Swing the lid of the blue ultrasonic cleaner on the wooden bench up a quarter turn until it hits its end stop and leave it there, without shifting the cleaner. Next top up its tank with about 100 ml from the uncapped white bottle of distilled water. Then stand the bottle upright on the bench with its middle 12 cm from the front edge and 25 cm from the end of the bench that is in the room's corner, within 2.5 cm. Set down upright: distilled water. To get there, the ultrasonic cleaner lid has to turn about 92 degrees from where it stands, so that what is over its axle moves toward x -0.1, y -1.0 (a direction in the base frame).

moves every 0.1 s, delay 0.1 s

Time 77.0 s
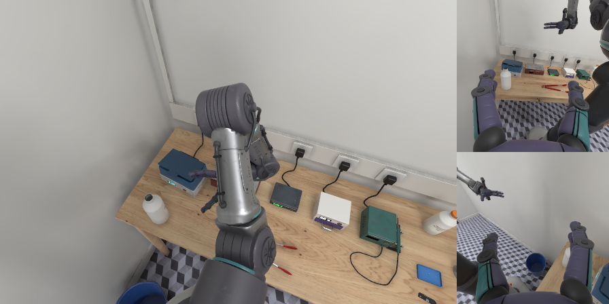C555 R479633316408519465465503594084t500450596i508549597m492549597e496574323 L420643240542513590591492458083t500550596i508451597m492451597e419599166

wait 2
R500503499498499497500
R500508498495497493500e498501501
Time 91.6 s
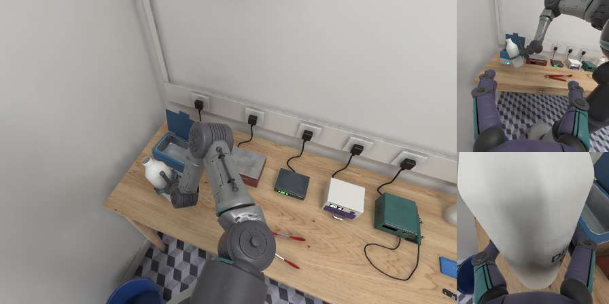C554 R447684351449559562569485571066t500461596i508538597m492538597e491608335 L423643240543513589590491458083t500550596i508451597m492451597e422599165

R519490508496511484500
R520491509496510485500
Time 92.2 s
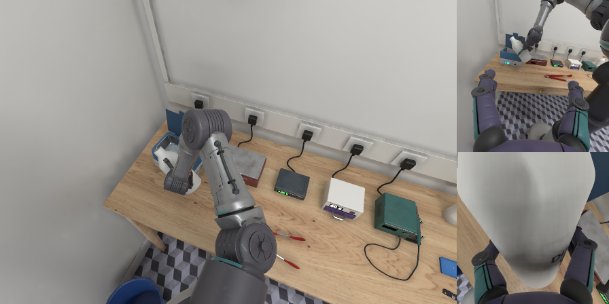C554 R460679357487577563575466557066t500461596i508538597m492538597e489596332 L423643240543513589590492458083t500550596i508451597m492451597e422599165

R521497512496511484500
R521498513496510485500
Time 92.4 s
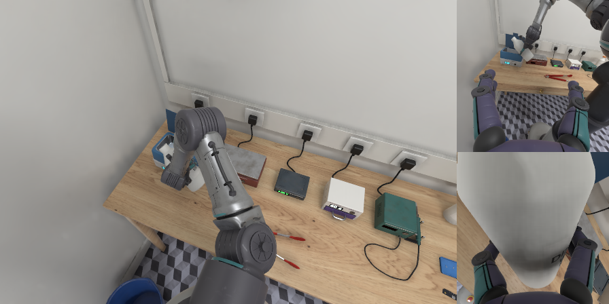C554 R465678359501579561575459552066t500461596i508538597m492538597e486593330 L423643240543513589590491458083t500550596i508451597m492451597e422599165

R521500513496510485500
R520501512496510486500
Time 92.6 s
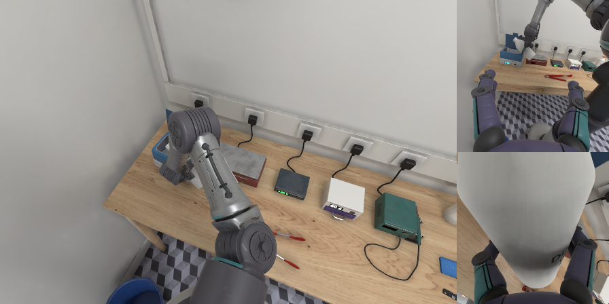C554 R470678362515580558574452548066t500461596i508538597m492538597e484593329 L423643240543513589590491458083t500550596i508451597m492451597e422599165

R515500509496508489500
R510500506497505493500e497506501
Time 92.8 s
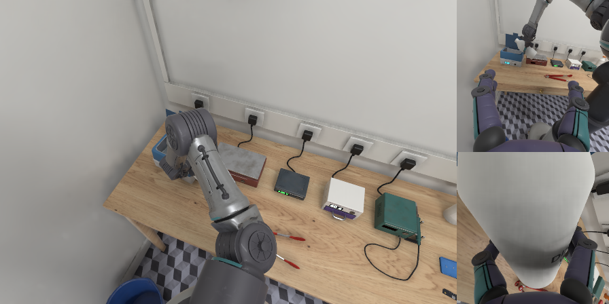C554 R474679365527580554572446544066t500461596i508538597m492538597e482594328 L423643240543513589590491458083t500550596i508451597m492451597e422599165

hold
R501499501500501499500
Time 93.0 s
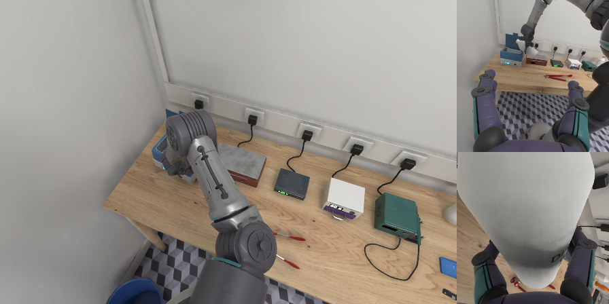C554 R477679366534579551570443542066t500461596i508538597m492538597e482595329 L423643240543513589590491458083t500550596i508451597m492451597e422599165

hold
hold
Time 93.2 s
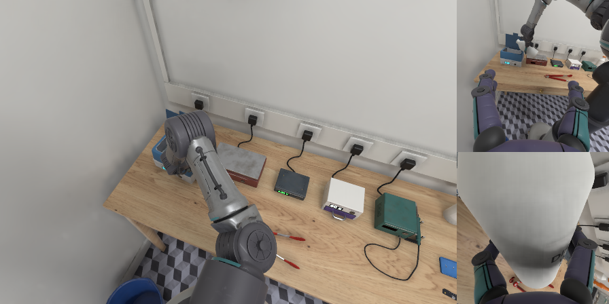C554 R477679366535579550570442542066t500461596i508538597m492538597e481596329 L423643240543513589590491458083t500550596i508451597m492451597e422599165

R501499499498500497500
R501499498495500495500
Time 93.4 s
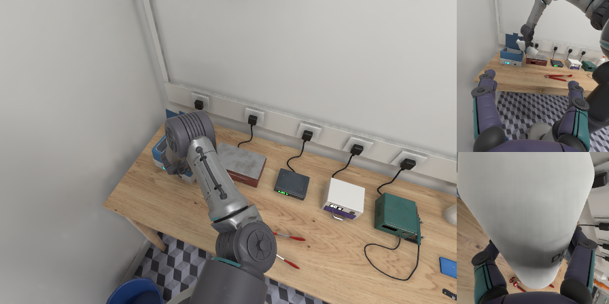C554 R477679366535579550570442542066t500461596i508538597m492538597e481596329 L423643240543513589590491458083t500550596i508451597m492451597e422599165

R500499498493500494500
R501499499493500493500
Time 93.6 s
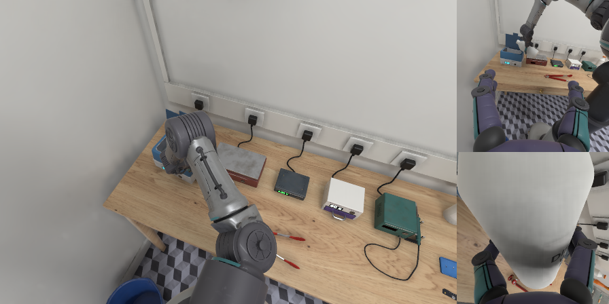C554 R477679366538579548568441544066t500461596i508538597m492538597e482596329 L423643240543513589590491458083t500550596i508451597m492451597e422599165

R501499499494500494500t500543487i500463492m500464493
R500498499495500495500
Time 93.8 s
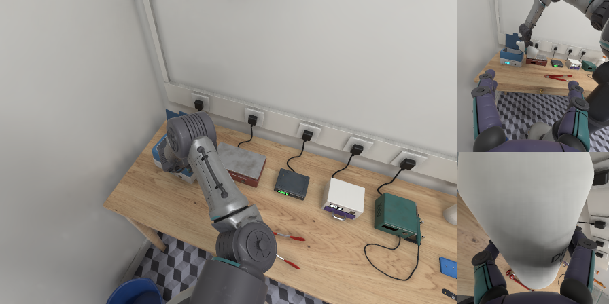C554 R477679366542580543565440547066t500461596i508538597m492538597e482597329 L423643240543513589590491458083t500550596i508451597m492451597e422599165

R500498499496500496500
R500498499497500496500
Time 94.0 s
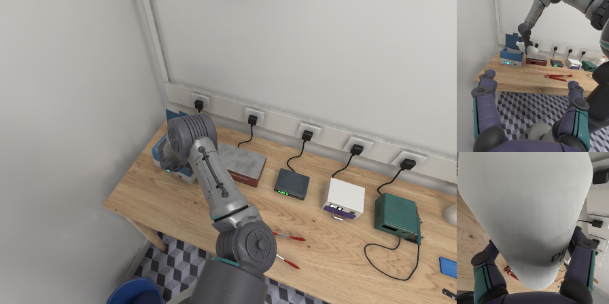C554 R477679366545580540563440549066t500461596i508538597m492538597e482598330 L423643240543513589590491458083t500550596i508451597m492451597e422599165

R500497500497500497500
R499497500497500497500
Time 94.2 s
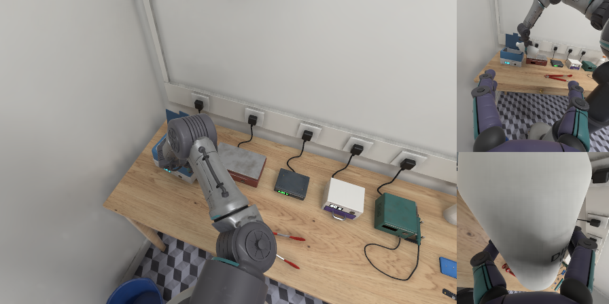C554 R478679366547579538561439550066t500461596i508537597m492538597e482599330 L423643240543513589590491458083t500550596i508451597m492451597e422599165

R500497500497500497500
R500498500497500497500
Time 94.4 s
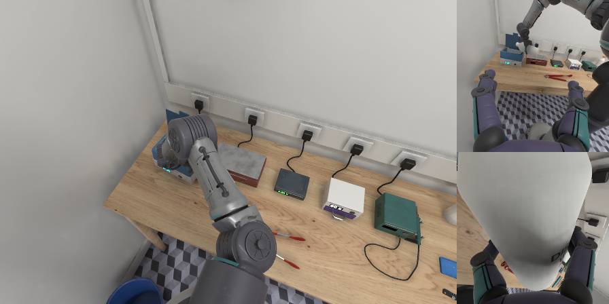C554 R478679366549579537560439552066t500461596i508537597m492538597e482599330 L423643240543513589590491458083t500550596i508451597m492451597e422599165

R500498500497500497500
R500498499497500497500
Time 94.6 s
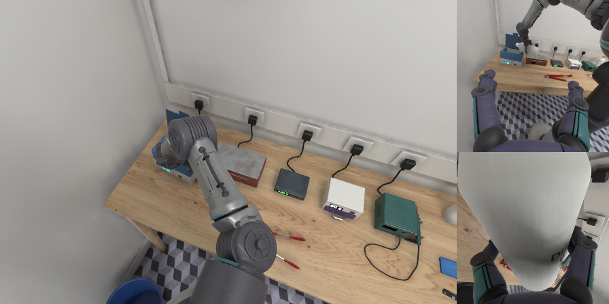C554 R478678366551579535558439553066t500461596i508537597m492538597e482600330 L423643240543513589590491458083t500550596i508451597m492451597e422599165

hold
R500498500
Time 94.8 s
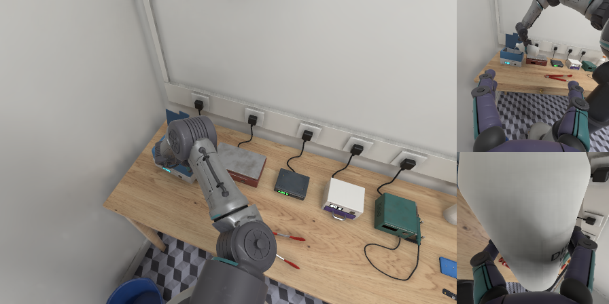C554 R478678366553578533557439555066t500461596i508537597m492538597e482601330 L423643240543513589590491458083t500550596i508451597m492451597e422599165

hold
hold
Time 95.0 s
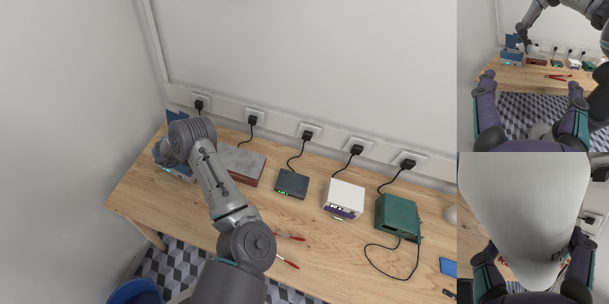C554 R478678366553578533557439555066t500461596i508537597m492538597e482601330 L423643240543513589590491458083t500550596i508451597m492451597e422599165

hold
hold
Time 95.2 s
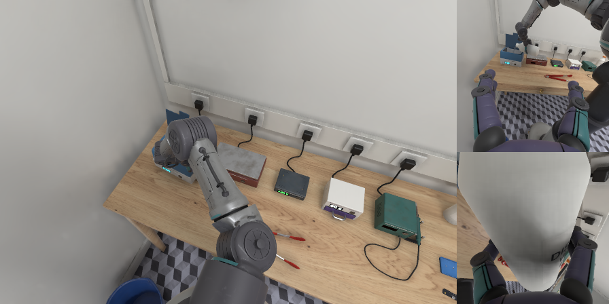C554 R478678366553578533557439555066t500461596i508537597m492538597e482601330 L423643240543513589590491458083t500550596i508451597m492451597e422599165

hold
hold
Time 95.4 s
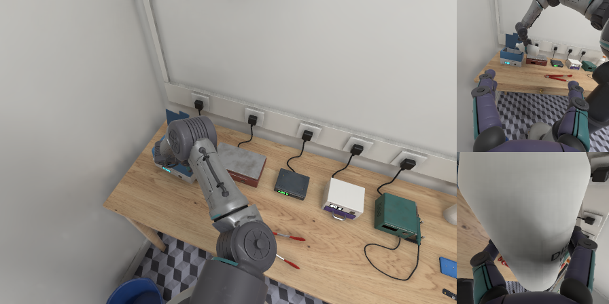C554 R478678366553578533557439555066t500461596i508537597m492538597e482601330 L423643240543513589590491458083t500550596i508451597m492451597e422599165

hold
hold
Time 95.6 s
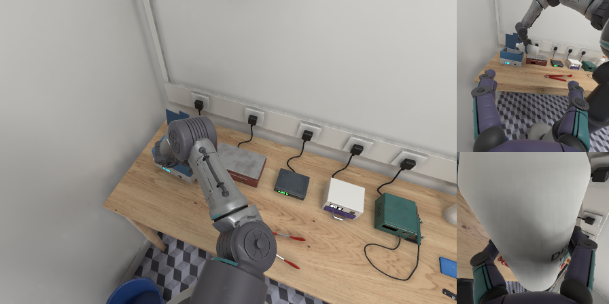C554 R478678366553578533557439555066t500461596i508537597m492538597e482601330 L423643240543513589590491458083t500550596i508451597m492451597e422599165

hold
hold
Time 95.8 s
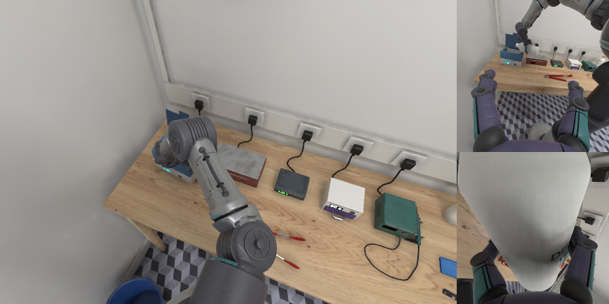C554 R478678366553578533557439555066t500461596i508537597m492538597e482601330 L423643240543513589590491458083t500550596i508451597m492451597e422599165

hold
hold
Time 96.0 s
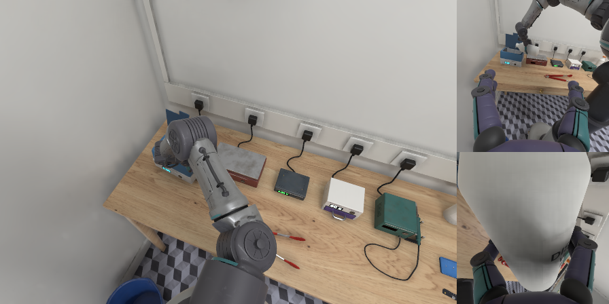C554 R478678366553578533557439555066t500461596i508537597m492538597e482601330 L423643240543513589590491458083t500550596i508451597m492451597e422599165

hold
hold
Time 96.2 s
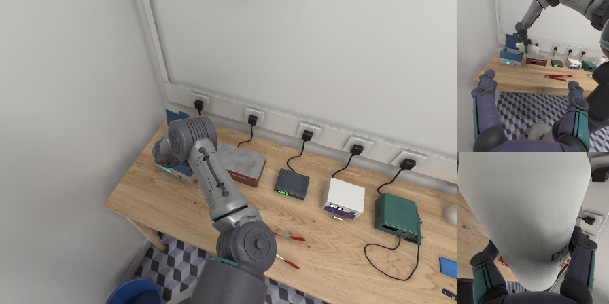C554 R478678366553578533557439555066t500461596i508537597m492538597e482601330 L423643240543513589590491458083t500550596i508451597m492451597e422599165

hold
hold
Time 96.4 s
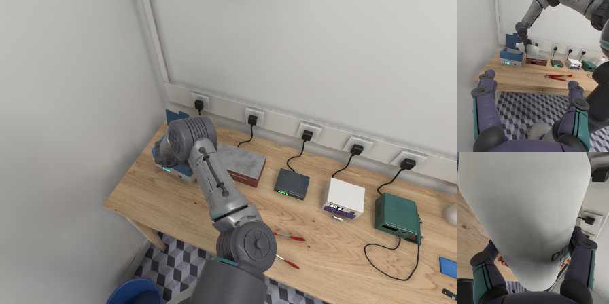C554 R478678366553578533557439555066t500461596i508537597m492538597e482601330 L423643240543513589590491458083t500550596i508451597m492451597e422599165

hold
hold
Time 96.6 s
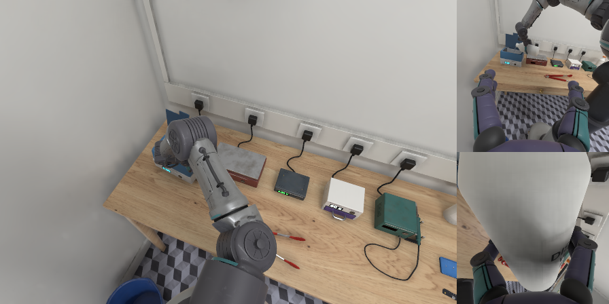C554 R478678366553578533557439555066t500461596i508537597m492538597e482601330 L423643240543513589590491458083t500550596i508451597m492451597e422599165

hold
hold
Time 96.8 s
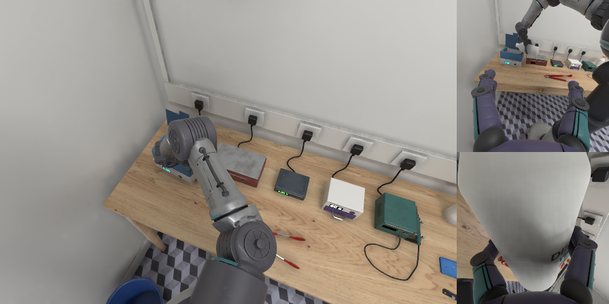C554 R478678366553578533557439555066t500461596i508537597m492538597e482601330 L423643240543513589590491458083t500550596i508451597m492451597e422599165

hold
hold
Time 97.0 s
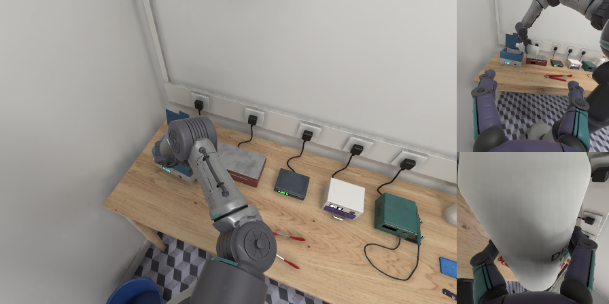C554 R478678366553578533557439555066t500461596i508537597m492538597e482601330 L423643240543513589590491458083t500550596i508451597m492451597e422599165

hold
hold
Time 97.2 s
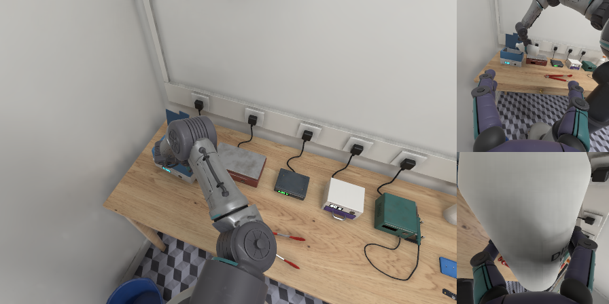C554 R478678366553578533557439555066t500461596i508537597m492538597e482601330 L423643240543513589590491458083t500550596i508451597m492451597e422599165

hold
hold
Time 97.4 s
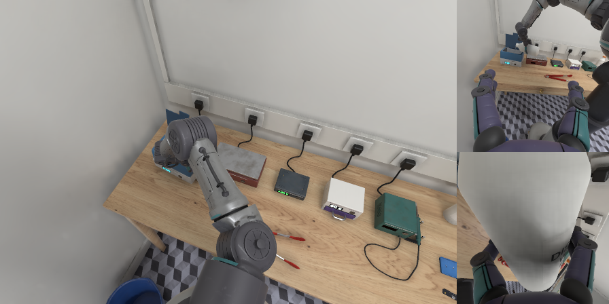C554 R478678366553578533557439555066t500461596i508537597m492538597e482601330 L423643240543513589590491458083t500550596i508451597m492451597e422599165

R500500499503500503500
R500501499506500506500
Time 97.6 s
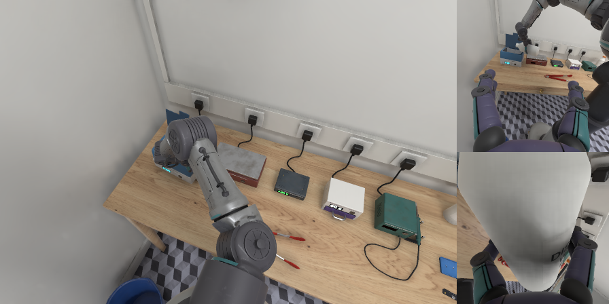C554 R478678366553578533557439555066t500461596i508537597m492538597e482601330 L423643240543513589590491458083t500550596i508451597m492451597e422599165

R500502500509499509500
R500502500511499511500
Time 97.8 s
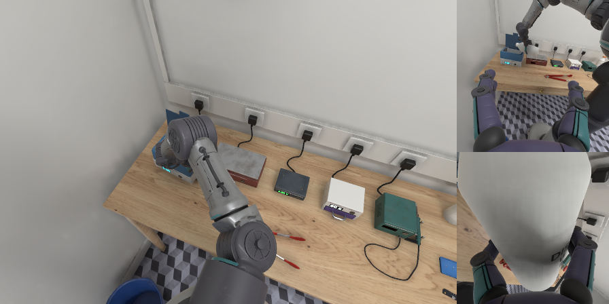C554 R478678366550579536559439552066t500461596i508537597m492538597e482599330 L423643240543513589590491458083t500550596i508451597m492451597e422599165

R497500497511500512500
R494498494511499512500
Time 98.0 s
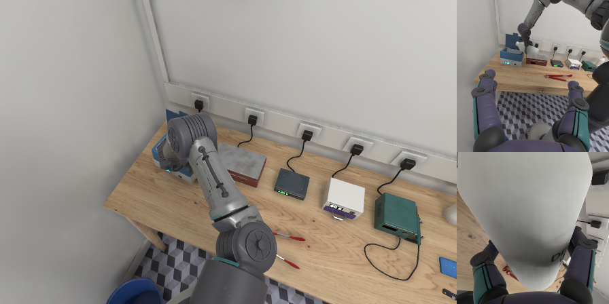C554 R477679366543579543564440548066t500461596i508537597m492538597e482598330 L423643240543513589590491458083t500550596i508451597m492451597e422599165

R490498491511498513500
R488498488511498514500
